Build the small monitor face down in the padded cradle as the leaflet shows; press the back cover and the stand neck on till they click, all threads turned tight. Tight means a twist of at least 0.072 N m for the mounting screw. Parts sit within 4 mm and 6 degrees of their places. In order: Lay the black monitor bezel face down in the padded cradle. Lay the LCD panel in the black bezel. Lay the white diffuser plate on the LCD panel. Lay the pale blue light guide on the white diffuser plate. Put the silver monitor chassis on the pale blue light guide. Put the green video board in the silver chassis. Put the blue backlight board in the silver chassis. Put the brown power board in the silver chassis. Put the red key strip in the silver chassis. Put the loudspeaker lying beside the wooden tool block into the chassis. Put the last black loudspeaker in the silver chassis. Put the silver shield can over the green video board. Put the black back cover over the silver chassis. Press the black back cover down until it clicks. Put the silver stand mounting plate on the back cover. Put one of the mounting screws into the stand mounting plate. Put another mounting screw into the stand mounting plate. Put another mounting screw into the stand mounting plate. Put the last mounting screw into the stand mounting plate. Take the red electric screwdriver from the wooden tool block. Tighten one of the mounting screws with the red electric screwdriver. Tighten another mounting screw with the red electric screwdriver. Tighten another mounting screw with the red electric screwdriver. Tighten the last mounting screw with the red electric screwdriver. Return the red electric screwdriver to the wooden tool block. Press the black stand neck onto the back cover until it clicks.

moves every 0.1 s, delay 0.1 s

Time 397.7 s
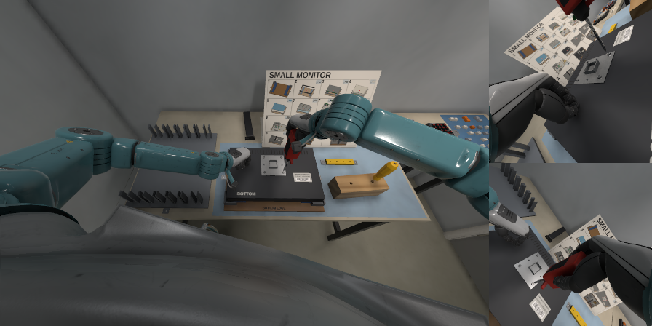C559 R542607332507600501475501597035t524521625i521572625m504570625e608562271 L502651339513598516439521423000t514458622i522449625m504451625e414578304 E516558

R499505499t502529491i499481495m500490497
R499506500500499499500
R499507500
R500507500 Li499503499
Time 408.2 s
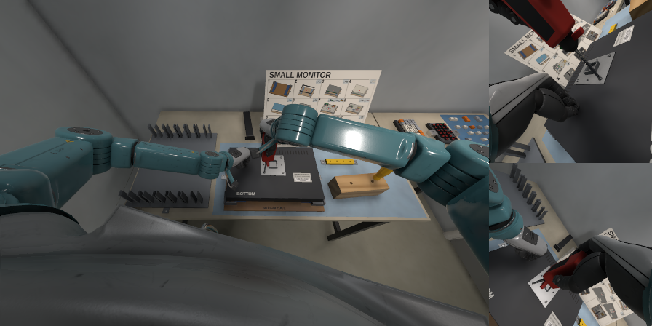C559 R522611332510599503474500597034t525522624i520572625m503570625e592563281 L502650339513598516439521423000t512457623i521452625m504450625e414578305 E516558

Lt502498499
R503509500t508530491i499483495m500487496 Li501500500
Rt518532491i499487497
Rt521533490
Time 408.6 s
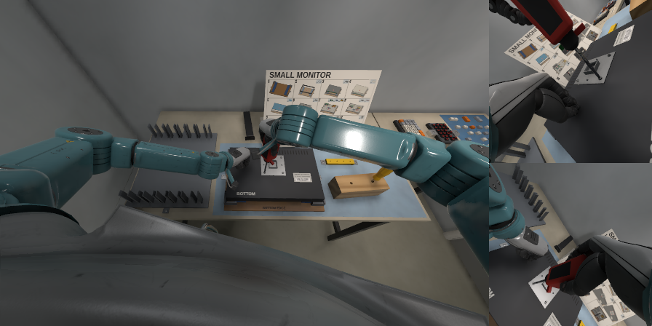C559 R521611332510599503472500596036t508519624i521568624m505574625e592563281 L502650339513598516439521423000t513457622i522452625m504450625e415578305 E516558

Lt501499499
hold
Li500499500
Lt501498500
Li499500499
Lt502497500
Li499501499
hold
Lt503497500
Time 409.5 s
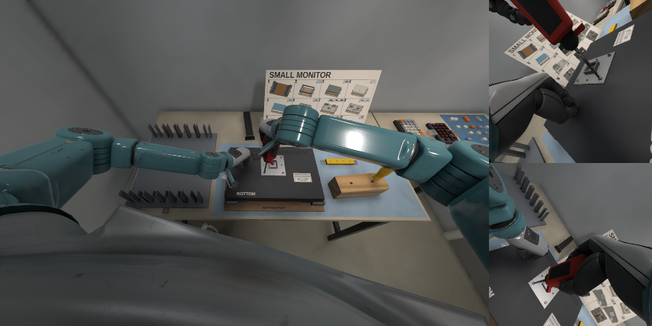C559 R521611332510599504471499596037t510519624i521569625m505574625e592563281 L502651339513598516439521423000t513457622i522452625m504450625e415578305 E516558

Ri498486496m498486496 Lt503496500
R503509500 Li499502499
hold
R503507501 Li500501499
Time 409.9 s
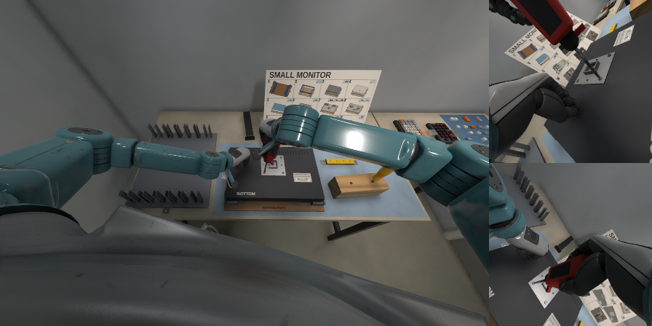C559 R521611332510599504472500596037t510519624i521569624m504574625e593563281 L502650339513598516439521424000t512457623i521452625m504450625e415578305 E516558

R503506501 Lt503497499
R503503501 Lt502497499
R503501501499503500500e500497501 Li500500499
R503501501499497500500e504495499 Lt502498499
R503500500499490500500e508495497
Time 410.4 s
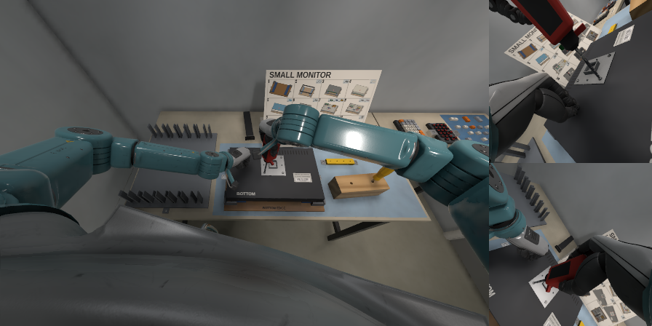C559 R522611332510599503471500596037t510519624i520569624m504574625e593562281 L502650339513598516439521423000t512457623i522452625m504450625e414578304 E516558

R502500500500486500500 Li501500500
R502500501500484500500 Lt501498499i501499500
R501500501500485500500t514532490m500488497
R501499500500486500500
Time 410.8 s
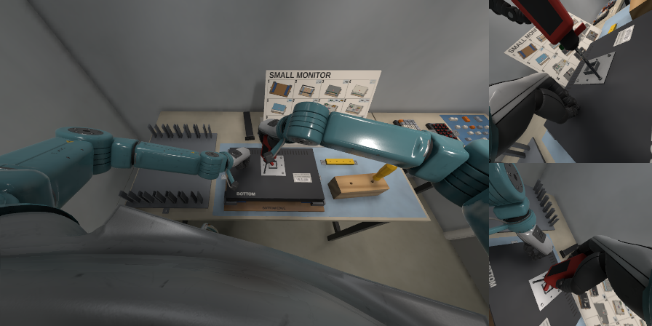C559 R522611332510599505451501587036t518520625i520570625m503572625e597560279 L502651339513598516439521423000t513458622i522453625m504450625e414578304 E516558

R500498500500488500500
R500497501500489500500 Lt501498499
R499497501500491500500
R499495500500493500500t505529490i500482495m501492497 Lt501498500
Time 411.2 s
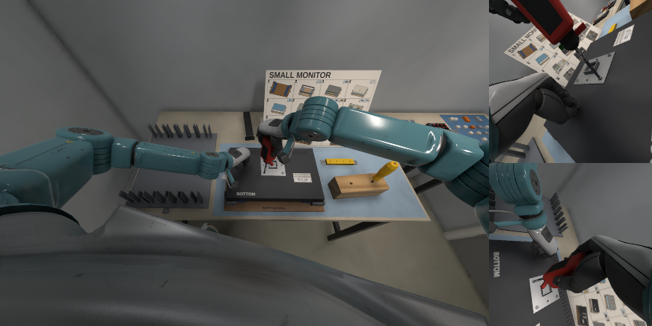C559 R522610331509599506435501576035t525521624i519572625m502570625e599558278 L502651339513598516439521423000t513458622i522453625m504450625e414578304 E516558

R499492500 Lt502497500i500499500
R501487501 L499505501
R506476500500503501500e507485500 L499503501t502496500i499500500
R514464499501505501500t491528492i501481495m502491497e514478497 L499499501t502496500
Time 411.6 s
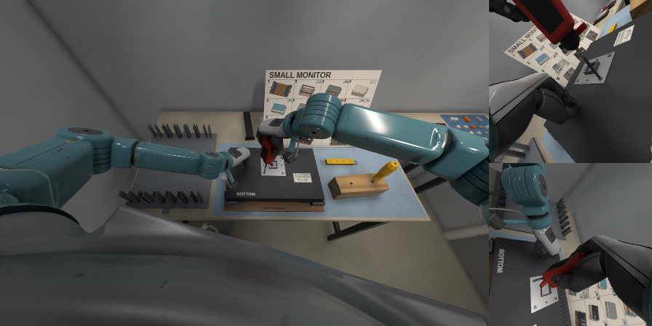C559 R523610331509599506430502571034t528522624i519572625m503570625e600557278 L502651338513598516439521423000t513458622i522453625m504450625e414578304 E516558

R533467495500509500500 L499493501t502496500e499494504
R550479493499512500500t486526493 L499486501i499501499
R562489491499513500500 L499481501
R567496490499514500500t496528491m500489496 L496478503t503496499i499503499
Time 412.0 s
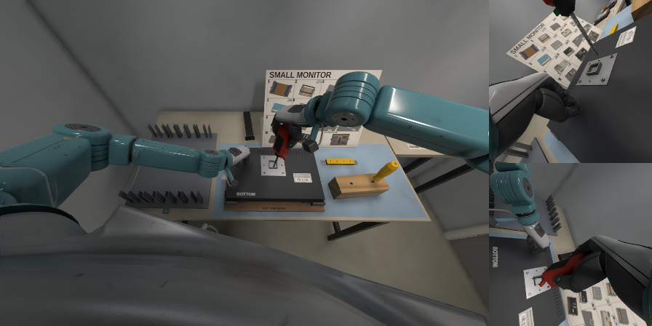C559 R535597330509599507438500578035t524522625i520572625m504571626e610550272 L502648339513598516439521423000t513458623i521452625m504450625e414576305 E516558

R568500490500514500500 L488475509498502502500t503499500i500499500m500501500
R568500490500513499500t500529491i500481495e532493455 L483473514497503502500t502499500
R568500490500513499500e527490455 L487482511
R568499491500514500500 Li501499500
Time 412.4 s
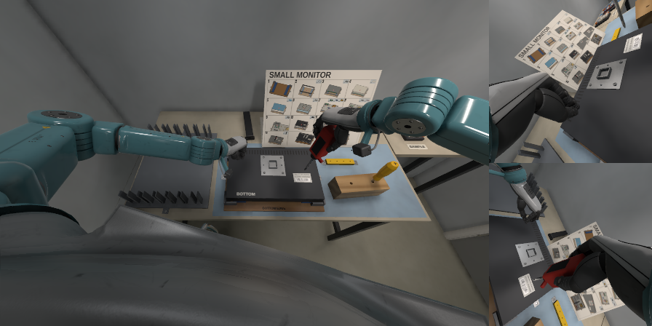C559 R563596326510599505455500589035t522521625i520572625m503571625e625548254 L497637342512598514437518424000t512458623i521452625m504449626e408568307 E516558

R568500490499514500500t500529491 L499500500t502499499
R567502491499513499500
R559513492500513499500t501529491
R548524493500512500500
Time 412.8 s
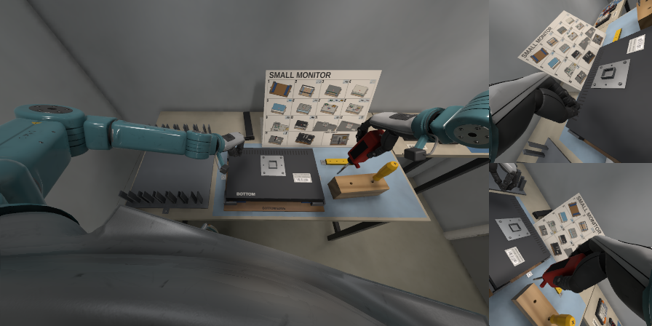C559 R592597322511599502473500596035t524521625i520572625m503571625e633545236 L496636343512598513437518424000t513459623i522452625m504450626e407566307 E516558

R529525496500507500500
R512518499500503499500
R501509500 Lt501499500
Rt499529491m501491498 Li501498500
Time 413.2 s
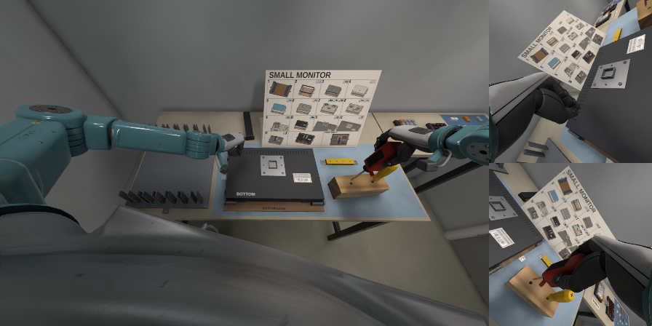C559 R606606320511599501484500599034t527521624i520572625m503570625e634547230 L496636343512598513437518424000t513459623i522452625m504450626e407566307 E516558

Li501497500
hold
R500499500
hold
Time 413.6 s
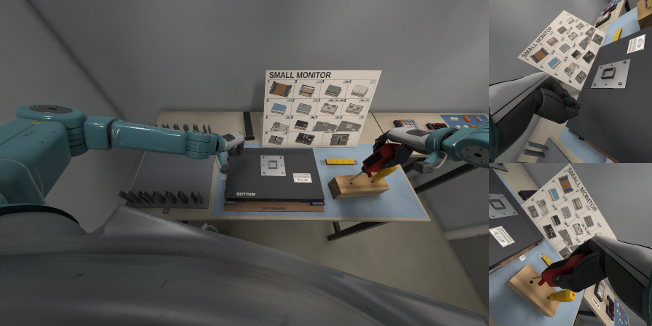C559 R606607320511599501484501599034t528522624i520572625m504569626e634548230 L496636343512598513437518424000t512459623i522453625m504450626e407566307 E516558

R499500500500497499500
R498502500499492496500
R498504500498491495500 Lt501500499
R499506499498494496500
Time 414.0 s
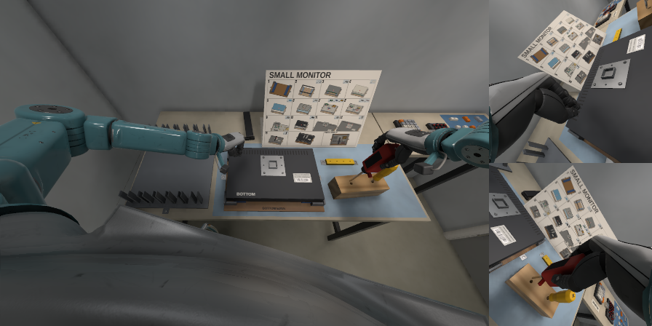C559 R605607320514599501479501598034t528522624i520572625m504569626e634548230 L496636343512598513437518424000t512459623i522452625m504450626e407566307 E516558

R500507499499497498500t499528491m500491497
R500506499 Lt501499500
R500503500
hold
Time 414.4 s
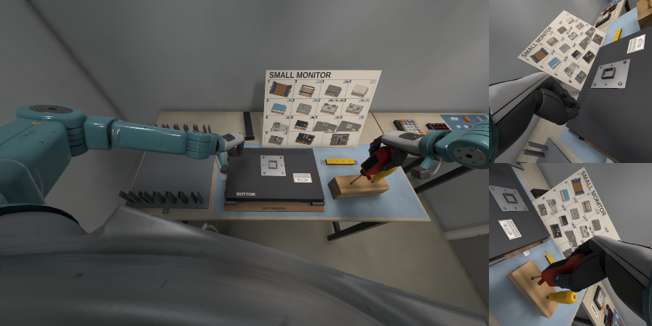C559 R605610319517598501474504596033t530522624i520572625m503569625e634549231 L496636343512598513437518424000t513460622i522453625m504450625e407566307 E516558

hold
hold
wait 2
R499498499
Rt495527492m501493497
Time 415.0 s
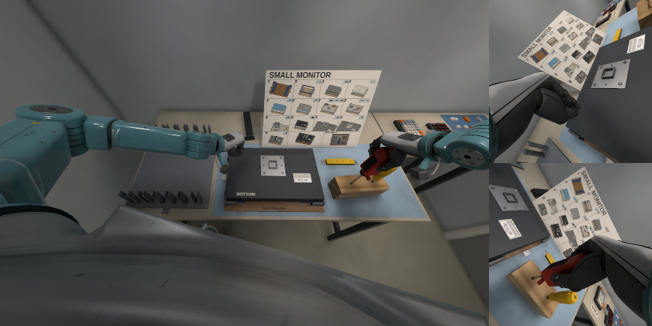C559 R605611319517598501474504596032t531523624i520572625m503568625e634549231 L496636343512598513437518424000t512459623i522453625m504450625e407566307 E516558

R499498500
hold
hold
R500503500
R500507500e500499502
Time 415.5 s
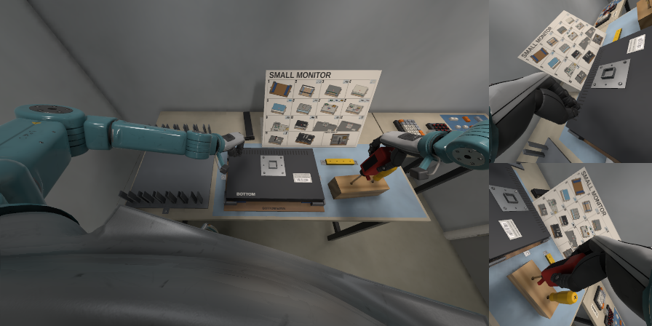C559 R605610319517598501474504596033t531523624i520572625m504569625e634549231 L496636343512598513437518424000t512459623i522453625m504450625e407566307 E516558

R500514499
R500523499
R501531497t489527492m501491497
R501527501
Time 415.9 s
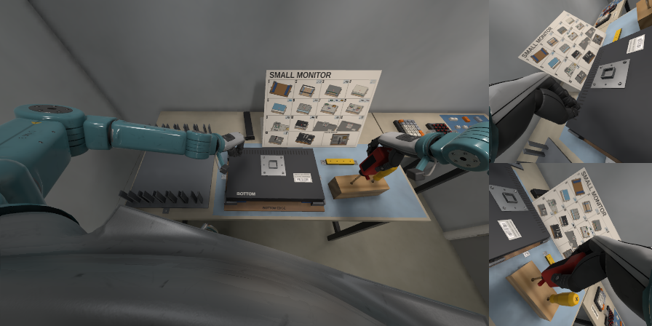C559 R605614319517598500474504596033t530522624i520572625m504569625e634549233 L496636343512598513437518424000t512459623i522453625m504450625e408566308 E516558

R500516499
R499509499
R499504500t497528491
R500502500
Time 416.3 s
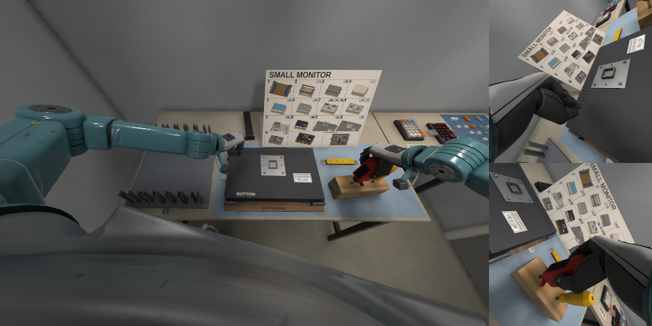C559 R605623319517598501474504596035t523521624i520572625m504571625e633552233 L496636343512598513437518424000t512459623i522453625m504450625e407566307 E516558

Rt499529491i500482495
hold
Rt500522494i500486496m500492497 L499499500t501500500i501496501
Rt499507499i500495499m500497499 L496494501500503501500t501507501i502490502m500493500
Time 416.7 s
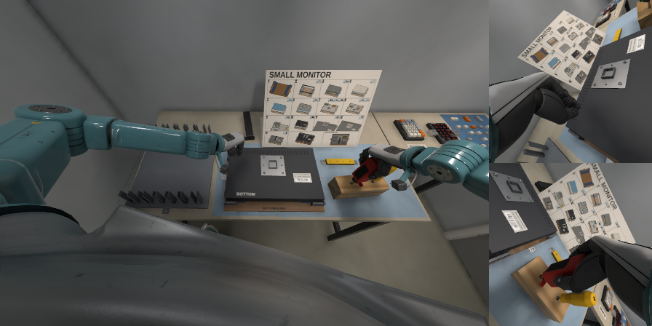C559 R605624319517599501474504596035t524522624i520572625m504571625e633553233 L496636343512598513437518424000t512459623i522453625m504450625e407566307 E516558

Rt499499500i500501500m500501500 L490487503499506502500t501521502i502476503m500483501
Rt498499500i500501500m500502500 L481476506498511503500t501529501i502470502m500474501
Rt499499500i500502500m500502500 L473466508498515504500t500524500i500474500m501480500e478454500
Rt499498500i500502500m500502500 L470463509498516503500t500513499i499483498m500484499e478449497
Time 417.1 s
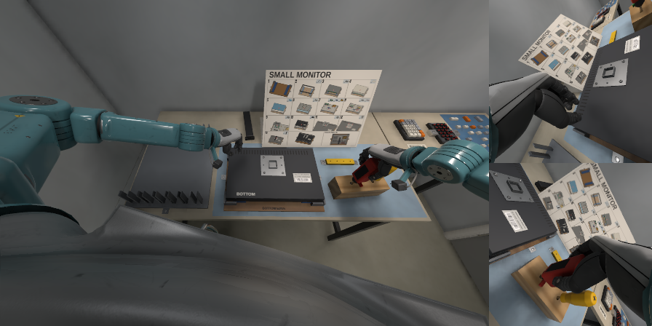C559 R605624319517599501474504596039t524519625i520574625m504572626e633553233 L492630344510599511430515430026t513476624i524434628m504435626e403559307 E516558

Rt498495500i500505500m500505500 L472464508497516503500t501505500i498492498m500491499
Rt495490500i501510500m500510500 L473465508497515503500
R500499500t494488500i501512500m500513500 L474466509498514504500t501500500e489465492
R500497500t494491500i501508500 L474467509498514504500i499500500e488480489
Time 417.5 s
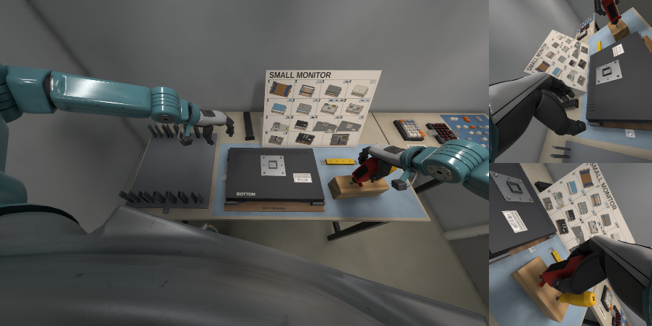C559 R605624319517598501474504596049t522515625i520579625m504578626e633553233 L480616347507600506415510447056t514489624i522418626m504419625e396539306 E516558

R499496500t496496500 L475468507498514503500e485493486
R500489500t497499500 L474466507498515503500t501499501i499501500e488499488
R500472500 L472463508497517504500
R501458502 L474464508497516503500
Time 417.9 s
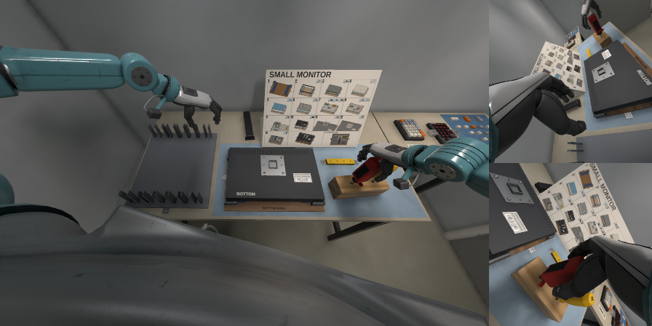C559 R605621319517599501473504596066t516506625i521587625m504587626e633552233 L469601351504600503406504465056t515489624i521418626m504418625e390534300 E516558

R501455505501500502500 L480474505498512502500t500499500
R502457516504502505500 L488485503499507502500
R505459534508504511500
R506463544511505514500e497493516
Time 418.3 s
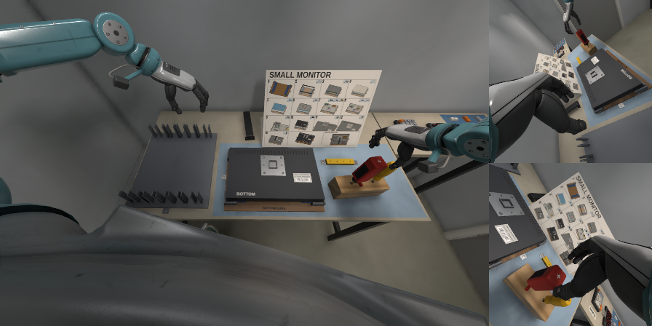C559 R605603322514599503474500597066t515506625i521587625m504587626e634546232 L460590353501600500402501482054t515488625i521418626m504418625e389533299 E516558

R505470541510505512500
R504479529508504508500
R502490514
hold
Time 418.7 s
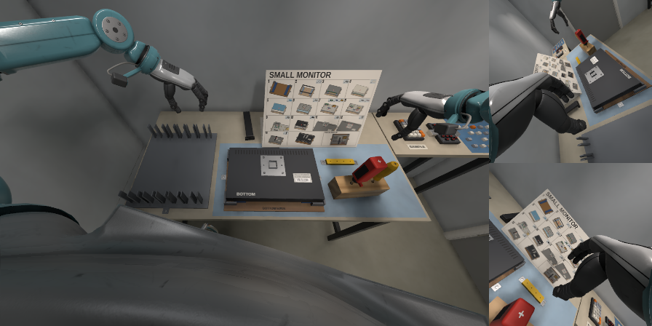C559 R607590339498599516482484597066t515506625i521587625m504588626e633545238 L460590353500600500402500483054t515487625i521418626m504418625e389533299 E516558

hold
hold
hold
B502499496
B510496484
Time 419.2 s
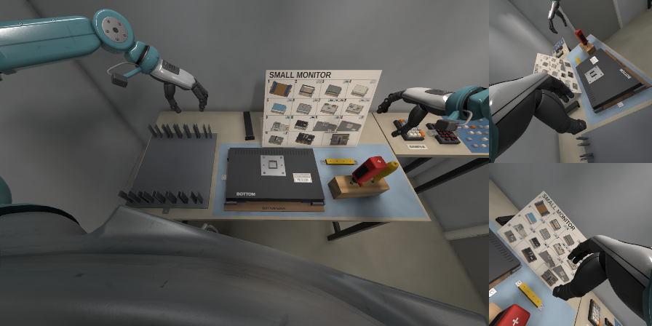C559 R607590340498598517483483597066t515506625i521587625m504588626e633545239 L460590353500600500402500483054t515487625i521418626m504418625e389533299 E516558

R501500500500500501500 B520492466
R502502502 B529489451
B535487442
B536486440
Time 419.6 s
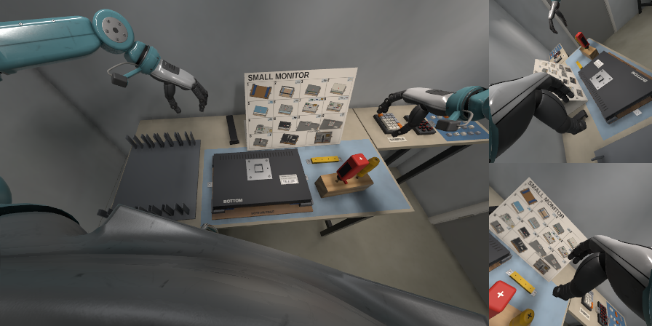C559 R607590340497598517483482597066t515506625i521587625m504588626e631545240 L460590353500600500402500483054t515487625i521418626m504418625e386533295 E516558

B532487445
B524490458
B514495476
hold
